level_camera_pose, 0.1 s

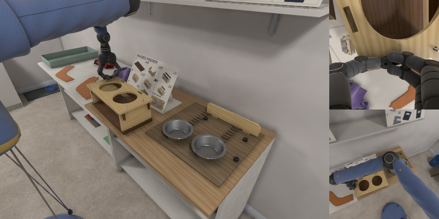R -362 528 1168, 0 100 0, -92 0 -39, 12, tips 0 -18 158, 15 16 160, -15 17 160. Base. Camera 685, 0 56 83, 100 0 0
R410632542500600500408500461012t500500500i500500500m500500500 B500500500

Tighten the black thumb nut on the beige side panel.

R410632542500600500400500506000t500504498i500496498m500494497
